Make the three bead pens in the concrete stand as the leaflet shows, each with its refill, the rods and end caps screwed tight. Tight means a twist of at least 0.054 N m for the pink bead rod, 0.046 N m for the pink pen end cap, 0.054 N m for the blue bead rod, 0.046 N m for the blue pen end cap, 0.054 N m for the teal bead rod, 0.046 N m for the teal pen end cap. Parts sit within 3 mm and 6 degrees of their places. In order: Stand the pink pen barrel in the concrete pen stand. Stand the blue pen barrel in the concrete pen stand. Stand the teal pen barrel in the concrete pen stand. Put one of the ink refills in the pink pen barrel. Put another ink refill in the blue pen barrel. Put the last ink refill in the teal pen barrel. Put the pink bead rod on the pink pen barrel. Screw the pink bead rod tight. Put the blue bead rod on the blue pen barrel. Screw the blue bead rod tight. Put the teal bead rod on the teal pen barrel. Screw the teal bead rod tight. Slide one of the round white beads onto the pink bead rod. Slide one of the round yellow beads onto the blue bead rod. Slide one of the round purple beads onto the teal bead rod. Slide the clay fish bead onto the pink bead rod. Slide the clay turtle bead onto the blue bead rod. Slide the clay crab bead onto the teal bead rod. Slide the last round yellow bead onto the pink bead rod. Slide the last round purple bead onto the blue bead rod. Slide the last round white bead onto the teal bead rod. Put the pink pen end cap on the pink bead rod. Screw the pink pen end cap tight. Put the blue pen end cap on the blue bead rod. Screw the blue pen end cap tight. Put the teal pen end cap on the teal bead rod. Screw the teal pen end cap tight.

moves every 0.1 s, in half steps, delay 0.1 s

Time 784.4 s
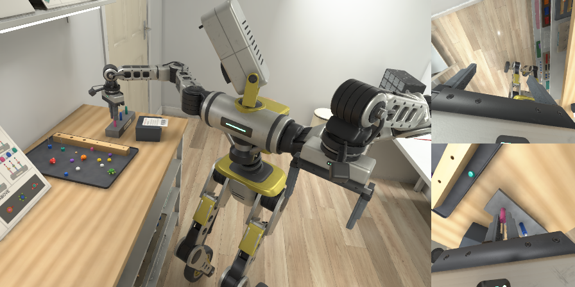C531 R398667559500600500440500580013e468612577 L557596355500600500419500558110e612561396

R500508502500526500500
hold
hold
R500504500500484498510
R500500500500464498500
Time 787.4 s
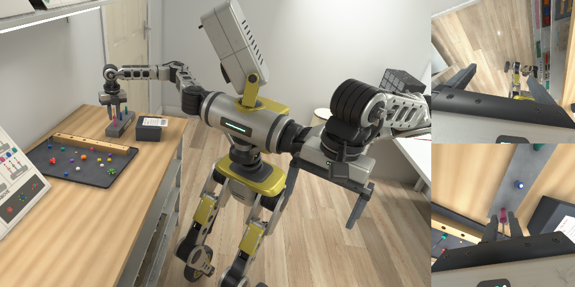C531 R398667559500600500572500570023e468611577 L557596355500600500419500558110e612562396

R500500500500390500500
R500500500500390500500e498502500
R500500500500396500500
R500500500500434500500
R500500500500476500500
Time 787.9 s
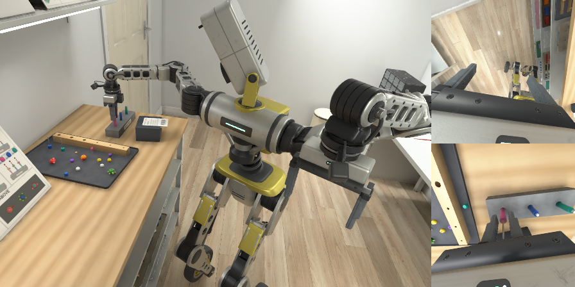C531 R398667559500600500491500600023e468611577 L557596355500600500419500558110e612561396

R500500500500496500500
hold
hold
R500500500500500500487
hold
hold
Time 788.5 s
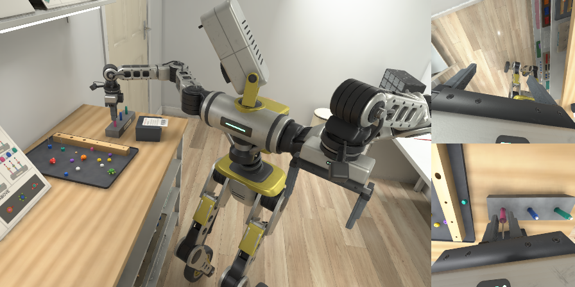C531 R398667559500600500489500599013e468611577 L557596355500600500419500558110e612561396

hold
R500502500500504500500
R500506500500516500497
R500508500500536500497e500506502
R500510500500568500506e500508500
R500510500500596500500e500506500
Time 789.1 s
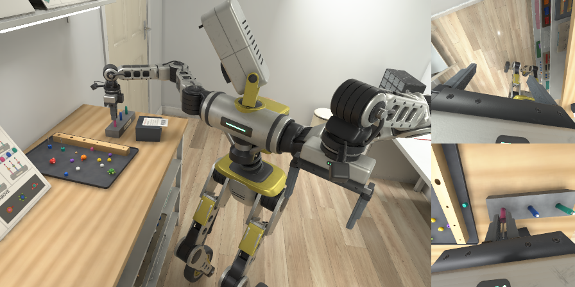C531 R398667559500600500508500600013e468611577 L557596355500600500419500558110e612561396

R500508502500610500500e502504500
R500508502500612498500e500502500
R500508500500612498500e500502500
R500508500500612500500e500502500
R500508500500612500500e500502500
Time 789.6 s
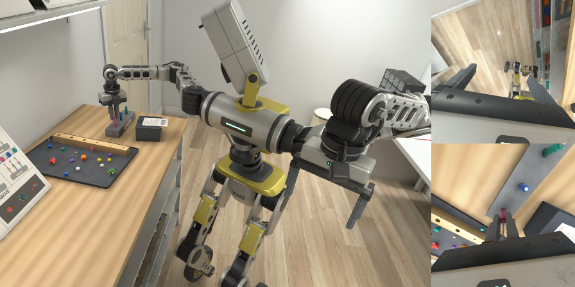C531 R398667559500600500588500548013e468612577 L557596355500600500419500558110e612562396

R500508500500612500500e500502500
R500508500500612500500e500502500
R500508500500612500500e500502500
R500508500500614500500e500502500
R500508500500614500500e500502500
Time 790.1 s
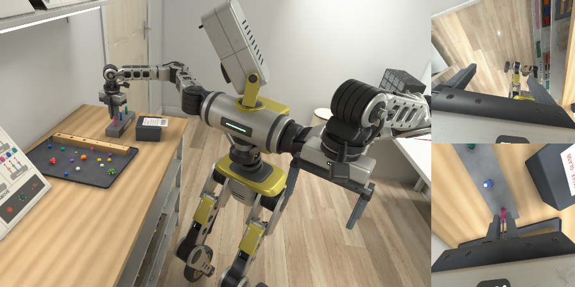C531 R398667559500600500587500451013e468612577 L557596355500600500419500558110e612561396

R498508500500612500500e500502500
R498508500500612500500e500502500
R500508500500612500500e500500500
R500508500500612500500e504502501
R500508502500612500500e500504500
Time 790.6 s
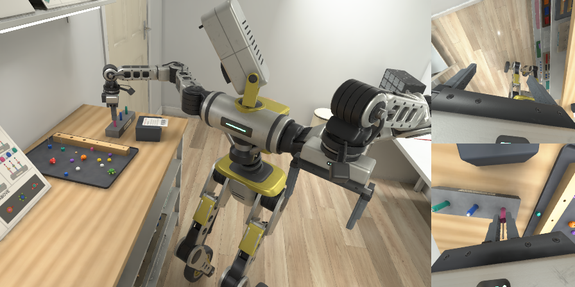C531 R398667559500600500503500400013e468612577 L557596355500600500419500558110e612561396

R500508502500614500500e500502500
R500508500500614500500e500502500
R500508500500612500500e500502500
R500508500500612500500e500502500
R500508502500612500500e500502500
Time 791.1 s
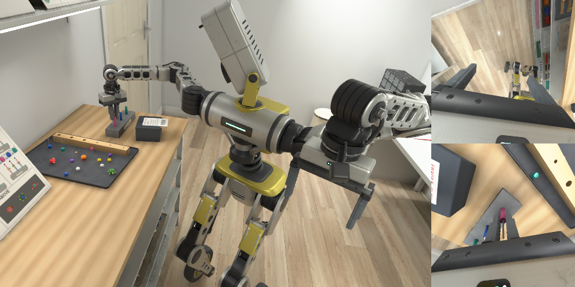C531 R398667559500600500417500445013e468612577 L557596355500600500419500558110e613561396

R500508502500612500500e500504500
R500508500500614500500e500504500
R498508500500614500500e500502500
R498508500500612500500e500502500
R500508502500612500500e500502500
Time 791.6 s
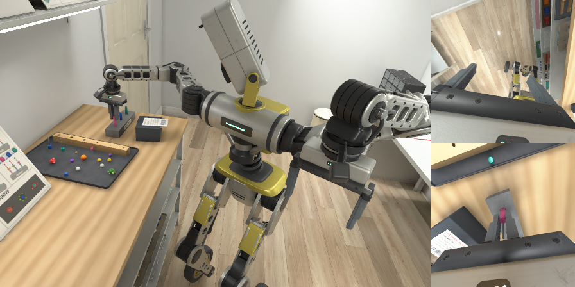C531 R398667559500600500410499543013e468612577 L557596355500600500419500558110e613561396

R500508502500606500500e500502500
R500508500498568500500
hold
hold
hold
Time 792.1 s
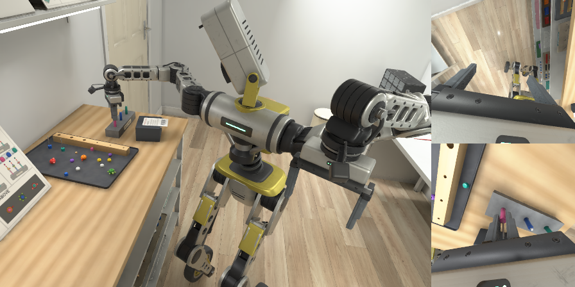C531 R398667559499600500450500586013e468613577 L557596355500600500419500558110e612561396

R500504502500484498510
R500500502500464498500
R498500500500432500500e500500500
R500498498500404500500
R500498500500392500500e500498498
